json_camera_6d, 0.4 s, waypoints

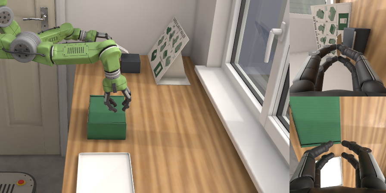R -103 38 1614, 12 80 59, 99 -14 -2, 20, tips 19 -18 147, 18 18 146, -18 18 147, -18 -18 146. L -190 -297 2258, 94 24 22, -32 85 42, 0, tips 18 4 147, 18 -8 146, -18 -5 146, -18 7 146. Base. Camera 954, 7 -88 -47
{"right": {"position": [-0.103, 0.038, 1.614], "rotation": [-0.067, -0.584, 0.809, 0.990, -0.138, -0.018], "gripper": 0.020, "thumb": [0.019, -0.018, 0.147], "index": [0.018, 0.018, 0.146], "middle": [-0.018, 0.018, 0.147], "ring": [-0.018, -0.018, 0.146]}, "left": {"position": [-0.190, -0.297, 2.258], "rotation": [0.087, 0.471, -0.878, -0.321, 0.848, 0.422], "gripper": 0.000, "thumb": [0.018, 0.004, 0.147], "index": [0.018, -0.008, 0.146], "middle": [-0.018, -0.005, 0.146], "ring": [-0.018, 0.007, 0.146]}, "base": [0.000, 0.000, 0.000]}

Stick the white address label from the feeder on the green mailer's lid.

{"right": {"position": [-0.103, 0.038, 1.614], "rotation": [-0.074, -0.579, 0.812, 0.988, -0.151, -0.017], "gripper": 0.020, "thumb": [0.019, -0.018, 0.146], "index": [0.018, 0.017, 0.146], "middle": [-0.018, 0.017, 0.146], "ring": [-0.018, -0.017, 0.146]}, "left": {"position": [-0.208, -0.306, 2.251], "rotation": [0.085, 0.469, -0.879, -0.322, 0.848, 0.422], "gripper": 0.000, "thumb": [0.018, -0.007, 0.141], "index": [0.018, 0.008, 0.139], "middle": [-0.018, 0.009, 0.140], "ring": [-0.018, -0.007, 0.140]}, "base": [0.000, -0.001, 0.000]}
